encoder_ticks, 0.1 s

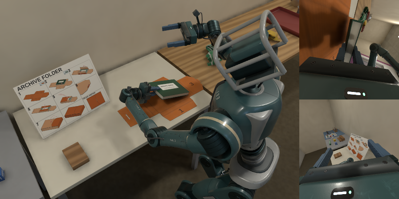R joints 68 37 -27 131 -122 67 28, 444 -67 471, 71 70 -7, 71 -70 10, 110. L joints 50 -1 -29 50 -89 88 8, 514 -82 91, -31 -89 -34, -11 -33 94, 22. Torso joints 340. Base. Camera -117 800 1098, 44 -56 -70, -81 -59 -3
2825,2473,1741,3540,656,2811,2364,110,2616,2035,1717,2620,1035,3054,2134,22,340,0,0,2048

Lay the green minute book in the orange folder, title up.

2825,2473,1741,3540,656,2811,2365,110,2611,2034,1719,2611,1038,3048,2122,0,340,0,0,2048
